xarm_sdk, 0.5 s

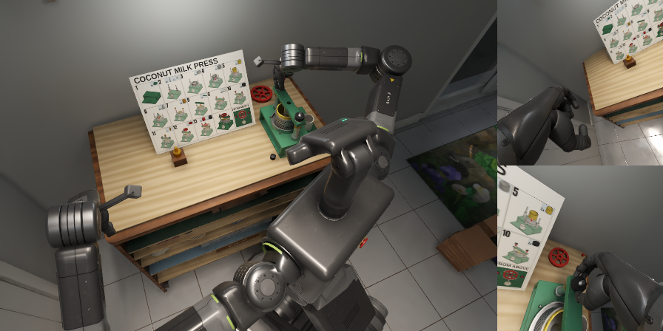R 460 -367 209, 0 -1 -100, 71 -70 1, 23, tips 5 28 123, 25 63 125, 6 68 125, -10 42 57, -22 41 51. L 375 371 319, -1 0 -100, -98 18 1, 21, tips 17 -22 107, 17 -72 108, 6 -43 74, -10 -40 66, -22 -39 60. Base. Camera -56 355 977, 37 -41 -83, -73 -69 1
right.set_servo_cartesian([460.1, -366.7, 209.1, 179.6, 0.2, 45.4])
right.set_gripper_position(203)
right.move_thumb(5.3, 27.6, 122.8)
right.move_index(25.0, 63.0, 124.9)
right.move_middle(6.0, 68.2, 125.2)
right.move_ring(-10.0, 41.6, 56.7)
right.move_little(-21.6, 40.9, 51.5)
left.set_servo_cartesian([374.9, 370.6, 319.3, 179.6, -0.1, -100.6])
left.set_gripper_position(182)
left.move_thumb(16.6, -21.9, 106.8)
left.move_index(16.7, -71.7, 107.8)
left.move_middle(6.2, -43.3, 74.0)
left.move_ring(-10.0, -39.8, 65.9)
left.move_little(-21.6, -38.6, 59.8)
base.move(0.0, 0.0, 0.0)

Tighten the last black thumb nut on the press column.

right.set_servo_cartesian([457.6, -368.4, 209.5, 179.7, -0.1, 56.0])
right.set_gripper_position(76)
right.move_thumb(21.0, 48.2, 116.6)
right.move_index(22.5, 53.4, 121.3)
right.move_middle(5.3, 56.1, 120.6)
right.move_ring(-10.1, 41.7, 56.5)
right.move_little(-21.4, 41.5, 50.9)
left.set_servo_cartesian([373.1, 368.7, 320.4, 179.7, 0.0, -100.6])
left.set_gripper_position(184)
left.move_thumb(16.6, -22.0, 106.8)
left.move_index(17.0, -72.0, 107.9)
left.move_middle(6.3, -43.3, 74.1)
left.move_ring(-10.1, -39.8, 65.8)
left.move_little(-21.3, -38.6, 59.9)
